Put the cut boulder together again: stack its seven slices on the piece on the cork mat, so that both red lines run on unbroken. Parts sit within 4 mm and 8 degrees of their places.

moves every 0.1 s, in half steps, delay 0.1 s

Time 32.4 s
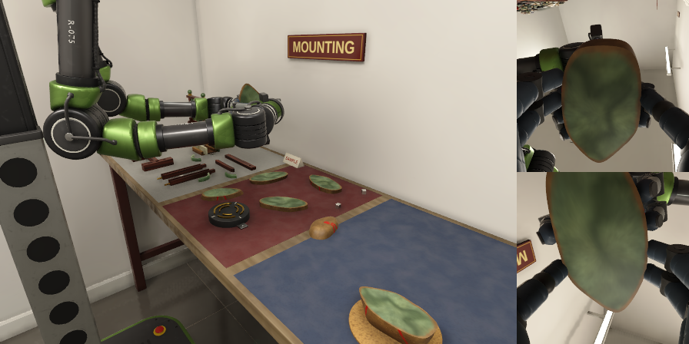C522 R494547489472499596404508472064t500461645i512543647m488542647e408542415 L494556494527500404593474526068t500542645i512458647m488456647e383543515

Lt500509500i500493500m500493500
Lt500513500i500488500m500489500
Li500490500m500492500
Li500495500m500496500
hold
R499498494 L496500505
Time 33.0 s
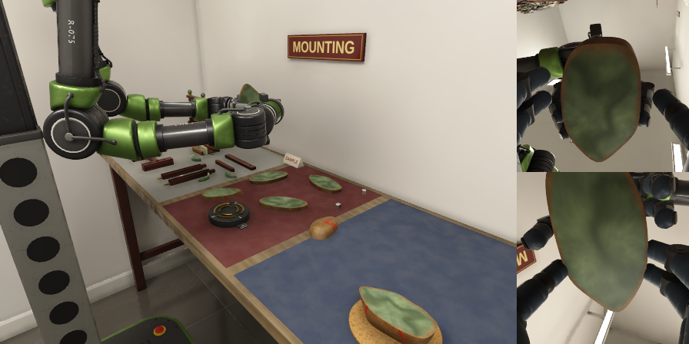C522 R494547489472499596404508472064t500461645i512543647m488542647e408542415 L494556494527500404593474526092t500555645i512446647m488446647e383543515

R501498483 L493498516
R509500464499500498500 L489500532502500499500
R517502443495498496500 L486504551506502499500
R528508422486500492500 L492514559514506496500
R536518401475500490500 L498526555525512494500
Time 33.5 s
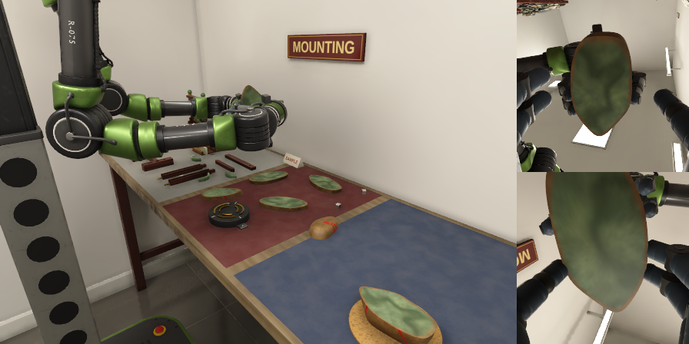C522 R497548482471501596405509471064t500461645i512543647m488542647e409543417 L493557500527502404593473525092t500555645i512446647m488446647e383543516

R541528386466502486500 L507534545534518491500
R542536376459502487500 L512538535539520490500
R541540372455502488500 L513540529542522488500
R537542369453502489500 L514540527542522488500
R537542369452502490500 L514540527542522488500
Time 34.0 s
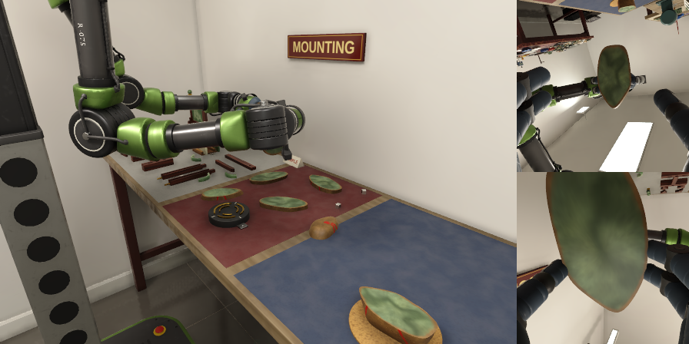C522 R505555458474529592405510470064t500461645i512543647m488542647e418544422 L495565509515525404593463505092t500555645i512446647m488446647e393540523

R535540369452504490500 L514540527542522488500
R537540369452504490500 L516540526542522488500
R536540370452504490500 L516540526542522488500
R537540369451502488500 L516540526542522488500
R536540370451502488500 L513540525542522488500
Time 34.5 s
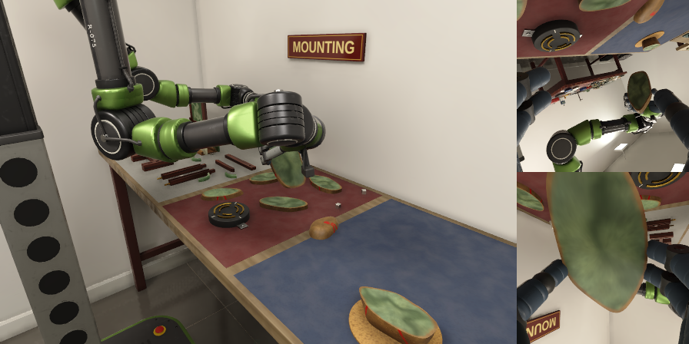C522 R514565430480560577405507470064t500461645i512543647m488542647e430545419 L498575515504552415588457478092t500555645i512446647m488446647e404535528

R537538369452502487500 L513538525542522488500
R537538372452502487500 L513540525542522488500
R538538371452504487500 L515540524542522488500
R537540372451504488500 L514540522540522489500
R537540372451504488500 L515540524540522489500
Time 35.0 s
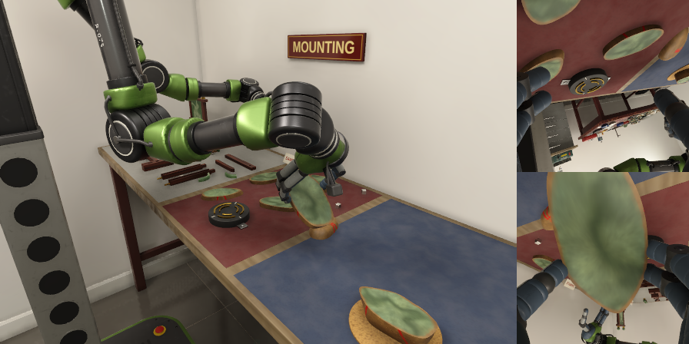C522 R522575402488584553405505471064t500461645i512543647m488542647e440545413 L502584520497575434578461451092t500555645i512446647m488446647e412530530

R537540372451502488500 L513542525542522488500
R539540373451502488500 L513542525542522488500
R538540374451502488500 L512542523542522488500
R536540375451502488500 L513540525542522488500
R534538379452502487500 L512542523542522488500
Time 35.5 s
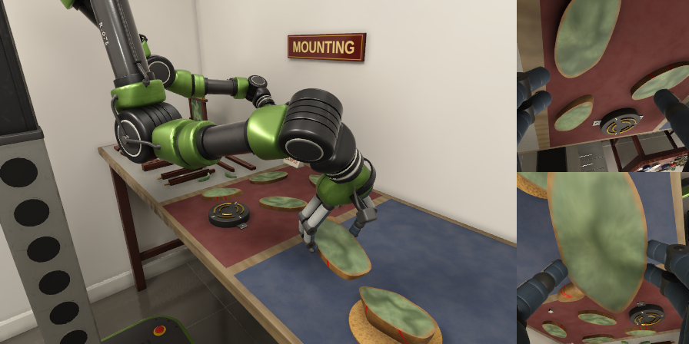C522 R531585374496598521404502471064t500461645i512543647m488542647e446543408 L505594526495592461566474429092t500555645i512446647m488446647e418527530

R527536394459500490500 L512538523539522488500
R518536421467500492500 L512534523538522489500
R509528450478500495500 L510528520534520491500
R504518476 L509522518528516492500
L505514511519510493500
